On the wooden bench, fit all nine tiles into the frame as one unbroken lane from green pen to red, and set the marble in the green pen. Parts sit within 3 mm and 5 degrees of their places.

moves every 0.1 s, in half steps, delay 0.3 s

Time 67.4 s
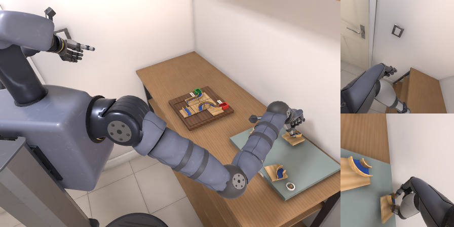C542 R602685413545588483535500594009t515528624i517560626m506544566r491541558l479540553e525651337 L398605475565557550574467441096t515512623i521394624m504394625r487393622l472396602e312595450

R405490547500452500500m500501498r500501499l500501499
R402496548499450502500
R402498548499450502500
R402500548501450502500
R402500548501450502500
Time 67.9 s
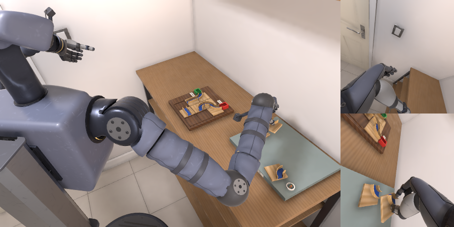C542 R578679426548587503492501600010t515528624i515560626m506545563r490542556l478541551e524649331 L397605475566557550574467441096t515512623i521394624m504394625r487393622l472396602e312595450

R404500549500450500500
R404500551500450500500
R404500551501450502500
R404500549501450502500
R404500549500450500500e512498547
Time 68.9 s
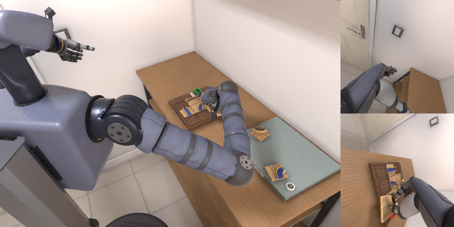C542 R524680454526588540415501553010t515528624i515560626m506545562r490542556l478541551e530646347 L397605475565556550574467441096t515512623i521394624m504394625r487393622l472396602e312595450

R483522508499488502500
R495514503
hold
hold
hold
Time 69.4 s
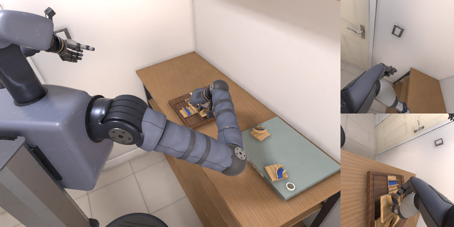C542 R515685459517588544407500536010t515528624i515560626m506545562r490542556l478541551e528650354 L397605475566556550574467441096t515512623i521394624m504394625r487393622l472396602e312595450

hold
R498512499501498502500
R498522499501496502500
R500522500
R500518500
R500514500
R500510500
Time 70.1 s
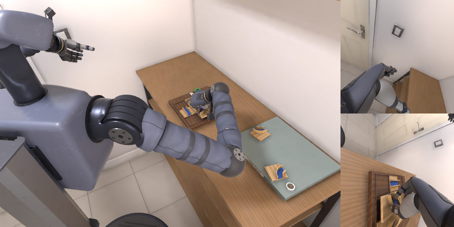C542 R514688459515588545406499534010t515528624i515560626m506545562r490542556l478541551e527652354 L397605475566556550574467441096t515512623i521394624m504394625r487393622l472396602e312595450

R500508500
R500508500
hold
hold
hold
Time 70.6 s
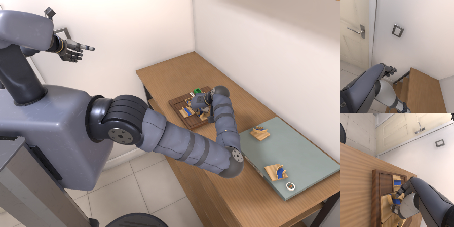C542 R515692459515588545406499534010t515528624i515560626m506545562r490542556l478541551e526653354 L397605475566556550574467441096t515512623i521394624m504394625r487393622l472396602e312595450

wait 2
R500500500t501508498i501493498
R500498500t500499500i500499500
R500496500t500498500i500501500
R501490498t500497500i500503500
R506472493t500497500i499504500
R513456481502502501500t500493500i499510500m500500502r500499502l500499501
R535456447502504501500i500511499m500499507r500497503l501498505
R558466416500506500500t500497500m500499505r500499506l500499504e513464414
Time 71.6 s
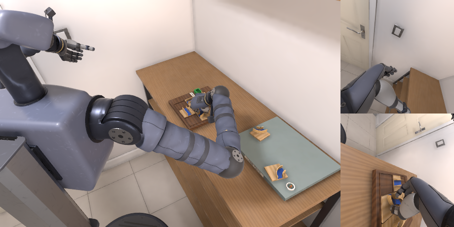C542 R515690459515588545406499534014t515524624i515563626m506545562r490542556l478541551e527651354 L397605475566557550574467441096t515512623i521394624m504394625r487393622l472396602e312595450

R568480400501508498500m500499507l500499503e497476404
R569492396502508499500i500501500m500500506r500499503l500499504e478492405
R569498396502508499500r500500502l501499504e465504414
R571500397501510498500r500500502
R571502397499510498500m500500501r500501503
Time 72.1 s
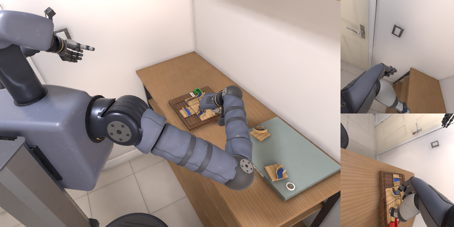C542 R528681440518587546408499539025t515519624i515574625m506543570r490540562l478540555e528645332 L398605475566556550574467441096t515512623i521394624m504394625r487393622l472396602e312595450

R571504397499508498500r500500502l500500501
R571504397501508498500
R574502396501510498500r500500501
R572502395500510500500
R571504397500508500500
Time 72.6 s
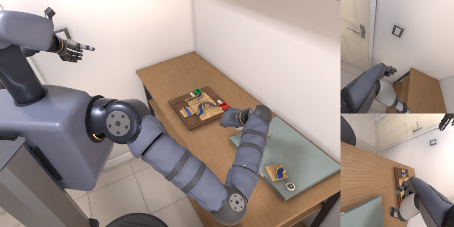C542 R548681412523586546411499546025t515519624i515575625m506543574r490540565l479539559e517647315 L397605475566556550574467441096t515512623i521394624m504394625r487393622l472396602e312595450

R571504397501508498500
R569506398501510498500e493484480
R559510410501508498500
R548512428501506498500
R531516454
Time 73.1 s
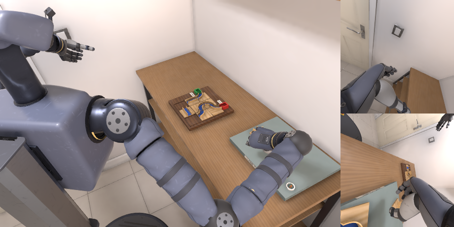C542 R567681383528585545415499553025t515519624i515575625m506543574r490540566l478539560e512645308 L397605475566556550574467441096t515512623i521394624m504394625r487393622l472396602e312595450

R514520477498502499500
R505514491498502499500
hold
hold
hold
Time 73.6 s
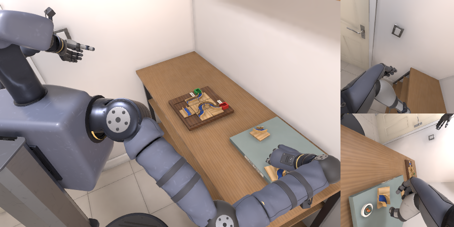C542 R577685369530584545418500557025t515519624i515575625m506543574r490540566l478539560e513644307 L398605475566557550574467441096t515512623i521394624m504394625r487393622l472396602e312595450

hold
R499514502t500505500i500496500
R499528504
R499530504t500505500i500496500
R499524502t500504500i500496500
R500518500t500504500i500496500
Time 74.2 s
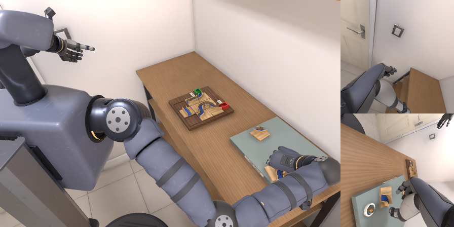C542 R577687369531584544418500557022t515521624i515573625m506543574r490540566l478539560e512645308 L397605475566556550574467441096t515512623i521394624m504394625r487393622l472396602e312595450

R500510500t500504500i500496500
Rt500504500i500495500
Rt500505500
Rt500504500i500495500
Rt500502499i500497499
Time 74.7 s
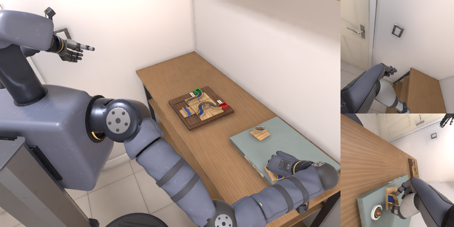C542 R577692370531584544418500557012t515528624i515567625m506543574r490540566l478539560e512647309 L397604475566556550574467441096t515512623i521394624m504394625r487393622l472396602e312595450

Rt501507498i501492498m500500499r500500498l500501499
Rt501513496i502487496m500500497r500500497l501500497
Rt501514496i502487496r500500497l501501497
Rt501515496i502486496m500500497r500500497
R500496500m500500497r500500497l501500498
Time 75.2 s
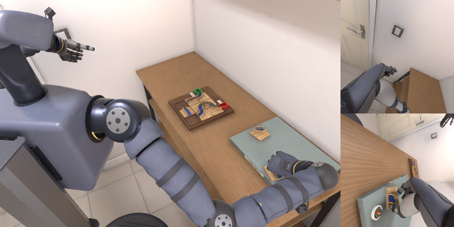C542 R577692370531584544418500557009t515530624i515564625m506543573r490540565l478539559e512647309 L397605475566556550574467441096t515512623i521394624m504394625r487393622l472396602e312595450

R498482499m500500497r500500497l500500498
R495464505m500500497r500500497l500500498
R478450527500498500500
R461448554500496500500m500500497r500501497l500501498e499492489
R445460574500496500500e497498495
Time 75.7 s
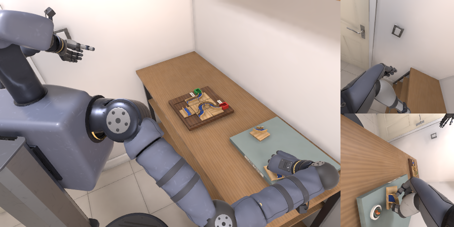C542 R577689370531584544418500557008t515531624i515564625m507544568r490540561l479540555e512646308 L398605475566557550574467441096t515512623i521394624m504394625r487393622l472396602e312595450

R433476588500494500500m500500497l500501498e497508503
R429490595500494500500m500501498r499501499l500501498e501512513
R429498595501494502500e505514518
R429498595502494501500e513510522
R429498595502494501500m500501499r500501499
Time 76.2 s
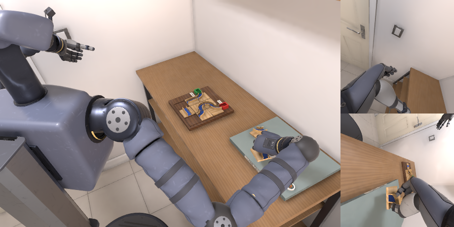C542 R563679388529584545416501554008t515531624i515564625m507544564r490541557l478541552e512646308 L397605475566556550574467441096t515512623i521394624m504394625r487393622l472396602e312595450

R427500594502494501500
R427500594502492501500
R429500595502492501500
R429500595500494500500
R429500595500494500500
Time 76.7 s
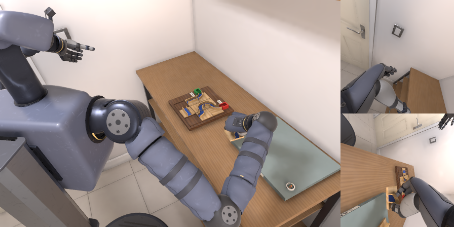C542 R542679415526584547413500549009t515531624i515564625m507545563r490542556l478542551e517648316 L397604475565557550574467441096t515512623i521394624m504394625r487393622l472396602e312595450

R429498595502494501500
R428498597502494501500
R428500597502494501500
R431500595502494501500
R431500595502494501500
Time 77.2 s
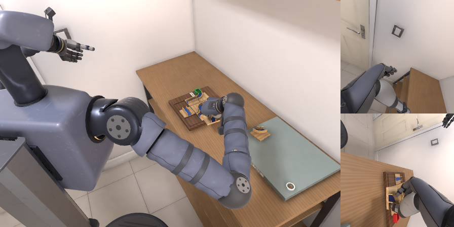C542 R522679441523585548410500543009t515531624i515564625m507545563r490542556l478542551e528646335 L397604475565557550574467441096t515512623i521394624m504394625r487393622l472396602e313595450

R429504595502494501500
R429506593502494501500
R439514581502494501500
R454522564502494501500
R474526536
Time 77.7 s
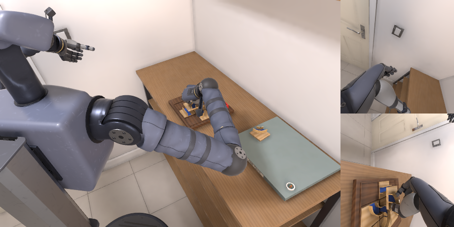C542 R503680467521585549408500538009t515531624i515564625m507545563r490542556l478542551e526653363 L398605475565557550574467441096t515512623i521394624m504394625r487393622l472396602e313595450

R490524516
R497514503
hold
R500500500
hold
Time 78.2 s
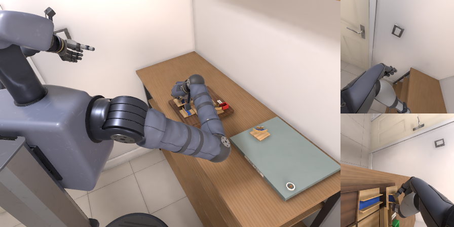C542 R494686479519584550407500536009t515531624i515564625m507545563r490542556l478542551e520658373 L397605475566556550574467441096t515512623i521394624m504394625r487393622l472396602e312595450

hold
R500500500
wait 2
R501512498
R503522497499500502500
R502522499
R500516500
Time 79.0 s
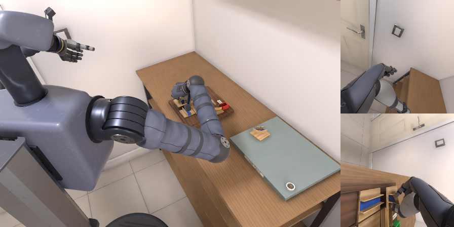C542 R494687479519584551407499536009t515531624i515564625m507545563r490542556l478542551e520658372 L397605475566556550574467441096t515512623i521394624m504394625r487393622l472396602e312595450

R498514499e490510497
R501512498
R501510498
R500506500
R500504500
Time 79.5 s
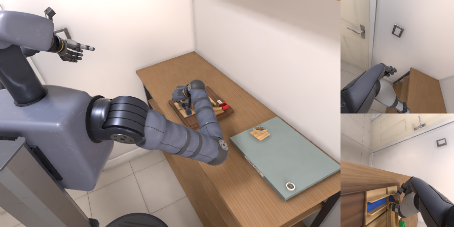C542 R494692479518585550407499535009t515531624i515564625m507545563r490542556l478542551e518660371 L397605475566556550574467441096t515512623i521394624m504394625r487393622l472396602e312595450

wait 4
R500500500t501507498i501493498
R500498500t501500500i500499500
R500496500t500498500i500501500
R502490501t500497500i500503500
R507472498500502500500t500497500i500504500
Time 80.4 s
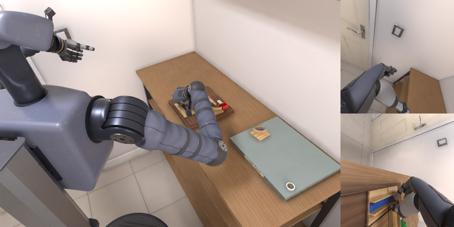C542 R494692479518585550407499536010t515530624i515564626m507545563r490542556l478542551e518660371 L397605475566556550574467441096t515512623i521394624m504394625r487393622l472396602e312595450

R516456488500508500500t500493500i500508500m500500502r500499502l500499501
R544456468500524500500t500492500m500499506r500497503l501497503
R569464450500540500500r500499506l501498505
R582476441501546498500m499500506r500499504
R587488438501546498500m499500505r500500503l500500502e514486423
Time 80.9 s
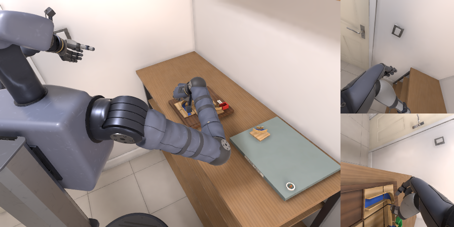C542 R499684475523585548410499544021t515523624i515572626m507545565r490541558l478540552e522657367 L397605475566556550574467441096t515512623i521394624m504394625r487393622l472396602e312595450

R589496439500548500500m500499505r500500502l500500502e503492426
R588500441501548498500m500500502r500500502e497494433
R588502441499546498500m500500502r500500502e493498440
R591502440499548498500m500500501r500500502l500500502e485506448
R591502440499548498500r500500502e480510457
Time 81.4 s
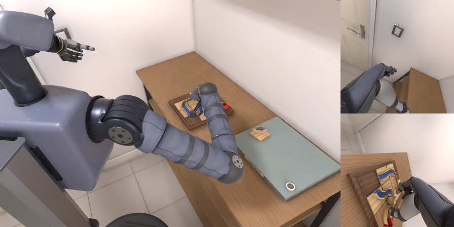C542 R524681458542584534438499579024t514520624i515574626m506544573r490540563l478539557e525653347 L397604475566556550574467441096t515512623i521394624m504394625r487393622l472396602e312595450

R590502441499548498500e478514465
R590502441499548498500l501500501e478516473
R591502440499548498500e479516480
R591504440498548499500e481516487
R590506441498546499500
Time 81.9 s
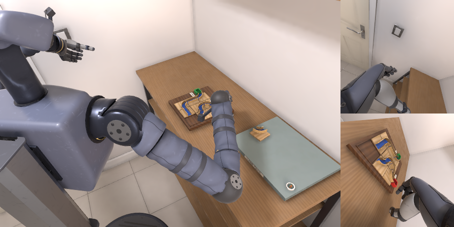C542 R549681441553584512478499598024t514520624i515574626m506544574r490540566l478539559e521655335 L397605475566556550574467441096t515512623i521394624m504394625r487393622l472396602e312595450

R578508449499540498500
R561512458499532498500
R538518475498522499500
R520518487498512499500
R508512494
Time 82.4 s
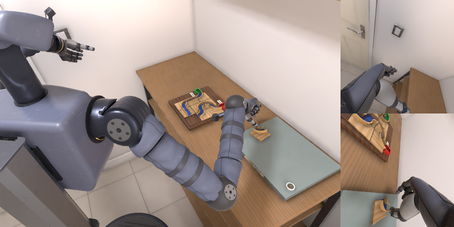C542 R571682425555583491517500598024t514520624i515574626m506544574r490540566l479539559e517659333 L398604475566557550574467441096t515512623i521394624m504394625r487393622l472396602e312595450

hold
hold
hold
hold
R499514502t501505500i500494500
R501528504
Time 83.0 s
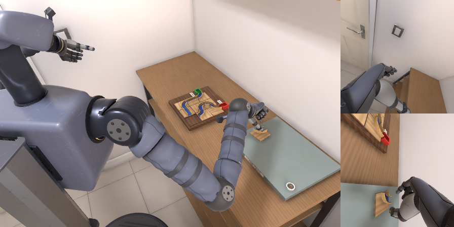C542 R574685423554583487523500597024t514520624i515574626m506544574r490540566l479539559e516660333 L397604475566556550574467441096t515512623i521394624m504394625r487393622l472396602e312595450

R501530502t501505500i500494500
R500526500t500504500i500494500
R498518499t500504500i500494500
R498510499t500504500i500494500
R500504500t500504500i501493500
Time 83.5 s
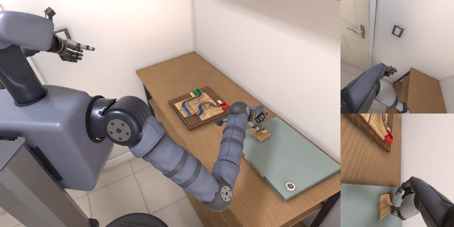C542 R574691424554583487523500597015t515525624i515567626m506544574r490540566l479539559e514661334 L398605475566557550574467441096t515512623i521394624m504394625r487393622l472396602e312595450

Rt500501500i500497499
Rt500506498i501492497m500500499r500500499l500500499
Rt501512497i502488496m500500497r500500497l500500497
Rt501516495i502486495
Rt501515496m500500497r500500497l501500497
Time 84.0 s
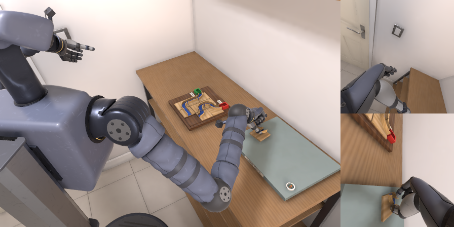C542 R574692424554583487523500597011t515527625i515562626m506544574r490540566l479539559e514662334 L397605475566556550574467441096t515512623i521394624m504394625r487393622l472396602e312595450

Rt501515496m500500497r500500497l501501498
Rm500500497l501501498
R500496500i502486496m500500497r500500497l500500498
R498480499
R493462504m500500497r500501497l500500498
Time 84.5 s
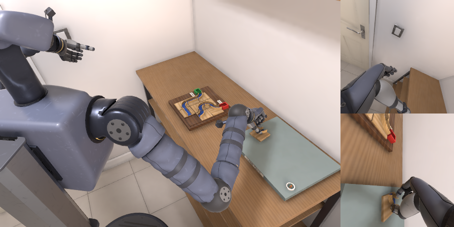C542 R574692424554583487523500597009t515528624i515561625m506544569r490540561l479540555e514662334 L397605475566556550574467441096t515512623i521394624m504394625r487393622l472396602e312595450

R465450515500502500500
R433446532500506500500
R407460545500508500500m500500497r500501498l500501499
R391478551500506500500
R384490554500506500500
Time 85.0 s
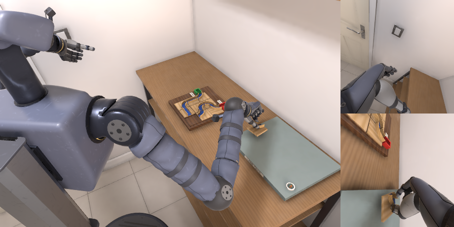C542 R566682427554583486524500597010t515528624i515561626m507544566r490541558l479540552e515662337 L398604475565556550574467441096t515512623i521394624m504394625r487393622l472396602e312595450

R384496554500508500500t502515496m500501499r499502499l500501499
R384500554499508502500
R384502554499506502500
R384502554498506499500
R388506553498506499500
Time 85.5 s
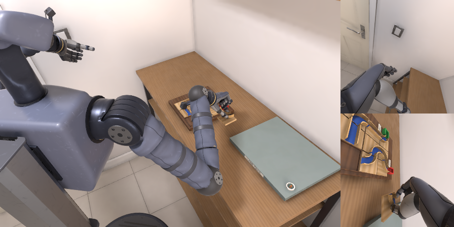C542 R535679442553583483531500595010t515528624i515561626m507545563r490543556l478541551e508670355 L398604475565557550574467441096t515512623i521394624m504394625r487393622l472396602e313595450

R403514546499506502500
R424520536
R456524519500502500500
R481526507
R495518503
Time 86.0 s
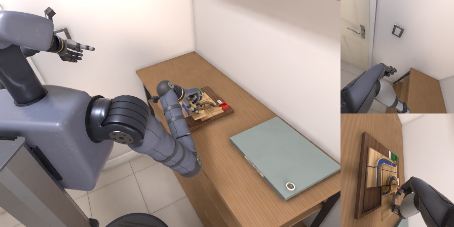C542 R507682455552583479536501593010t515528624i515561626m507545562r490543556l478542551e494676374 L397605475565557550574467441096t515512623i521394624m504394625r487393622l472396602e313595450

R498506499501500502500
hold
R500498500500500500500
hold
hold
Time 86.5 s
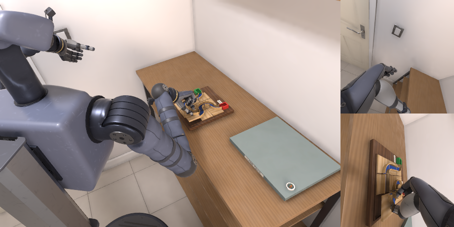C542 R504686456551584479537500593010t515528624i515561626m507545562r490543556l478542551e492677374 L397605475566556550574467441096t515512623i521394624m504394625r487393622l472396602e312595450

hold
R502504499500498500500
R503506497500496500500
R503512497500496500500
R501516498
R501518498
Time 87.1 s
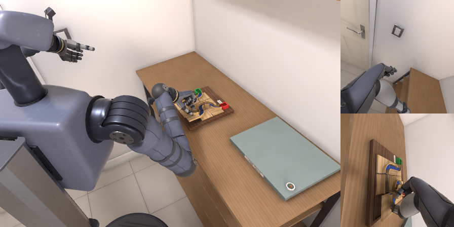C542 R505686456551583480536501593010t515528624i515561626m507545562r490543556l478542551e492677373 L397605475566556550574467441096t515512623i521394624m504394625r487393622l472396602e312595450

R500516500
R500514500
R500512500
R500510500
R500506500
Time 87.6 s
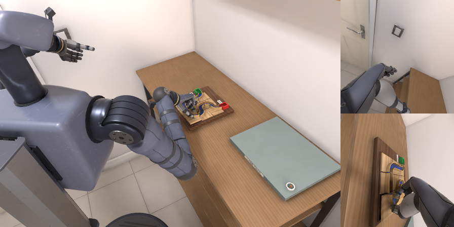C542 R505690456552583480535501594010t515528624i515561626m507545562r490543556l478542551e492678370 L397605475566556550574467441096t515512623i521394624m504394625r487393622l472396602e312595450

R500504500
hold
hold
R501502498
hold
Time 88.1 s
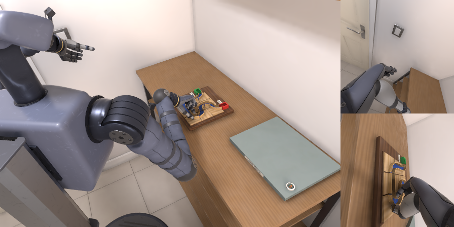C542 R505692456552583480535500594010t515529624i515562626m507545563r490543556l478542551e492678370 L397605475566556550574467441096t515512623i521394624m504394625r487393622l472396602e312595450

hold
R500500500
hold
R500500500
hold
R500500500
R500502500
hold
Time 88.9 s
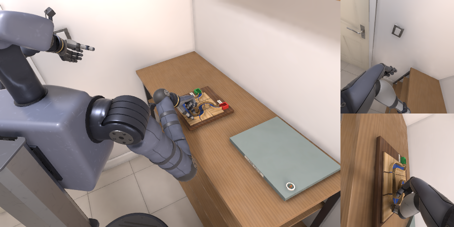C542 R505692456552583480535501594010t515529624i515562626m507545563r490543556l478542551e492678370 L397605475566556550574467441096t515512623i521394624m504394625r487393622l472396602e312595450

R500504500
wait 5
R500502500t501507499i501492498
R500500500t500499500i500499500
R500496500t500499500i500501500
R500494500t500498500i500503500
R500486500t500497500i500504500
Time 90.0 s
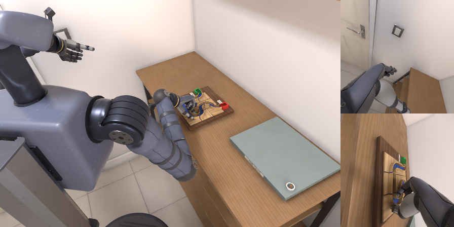C542 R505692456552583480535500594011t515528624i515562626m507545563r490543556l478542551e492678370 L397605475566556550574467441096t515512623i521394624m504394625r487393622l472396602e312595450

R500478500t500492500i500510500m500500502r500499502l500499501
R500472500i500510500m500497504r501497503l501497503
R500470500t500496500i500507499m500499506r500499505l501498505
R500472500m500500506r500499503
R500478500m500500506r499501505
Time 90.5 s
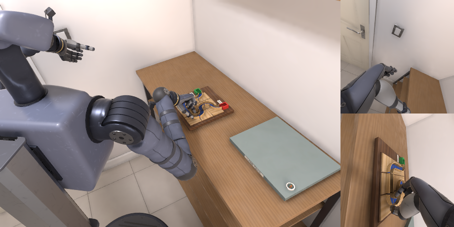C542 R505689456552583480535500594021t515522625i515570626m507545564r490542557l478541551e492678372 L397604475566556550574467441096t515512623i521394624m504394625r487393622l472396602e312595450

Rm500500505r500499505l500501503
hold
Rr500500502l500500502
Rm500500501r500500501l500500501
hold
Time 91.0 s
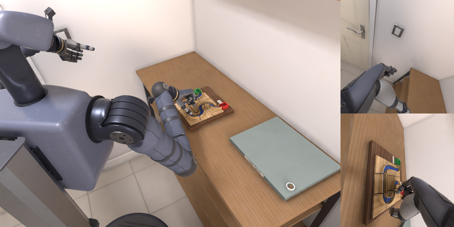C542 R505683456552583480535501594025t515519624i515574625m507544573r490541564l478540557e492677374 L397605475566556550574467441096t515512623i521394624m504394625r487393622l472396602e312595450

Rt500497500i499504501
Rt500487502i499515502
Rt500477500i500522500l501500501
Rt500474498i501525497
Rt500481497l501499501
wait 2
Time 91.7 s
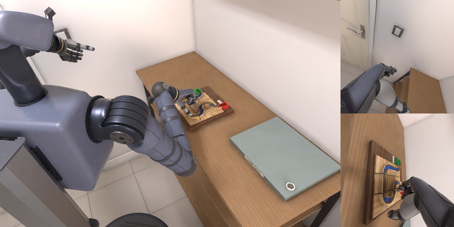C542 R505683456552583480535501594051t515502626i515593626m507544574r490540566l479540559e492677374 L397605475566556550574467441096t515512623i521394624m504394625r487393622l472396602e312595450

hold
hold
R509494490t500504502i499489502
R519488474502502501500t500511501i499482497
R538490450507512504500t500512501i500484496
R556496430512522509500t500512500i500488487
